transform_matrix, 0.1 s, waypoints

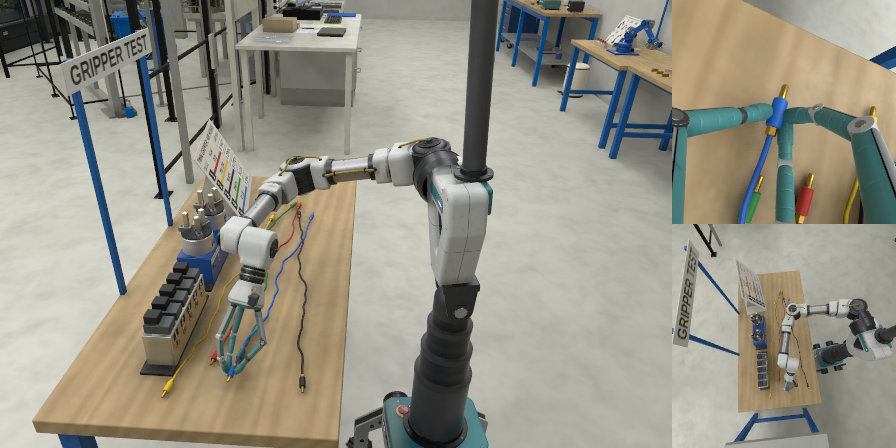R 569 183 43, 25 55 -80, 94 -33 7, 5, tips 0 -18 197, 4 2 200, -2 3 199. Base. Camera 386 1064 917, -6 -87 -49, -100 6 1
matrix: 0.230 0.940 0.251 0.569 0.767 -0.334 0.548 0.183 0.599 0.067 -0.798 0.043; gripper: 0.005; thumb: 0.000 -0.018 0.197; index: 0.004 0.002 0.200; middle: -0.002 0.003 0.199
base: 0.000 0.000 0.000

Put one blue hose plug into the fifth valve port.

matrix: 0.275 0.919 0.283 0.569 0.753 -0.389 0.532 0.166 0.599 0.067 -0.798 0.080; gripper: 0.048; thumb: 0.000 0.009 0.187; index: -0.036 -0.020 0.174; middle: 0.035 -0.020 0.174
base: 0.000 0.001 0.000
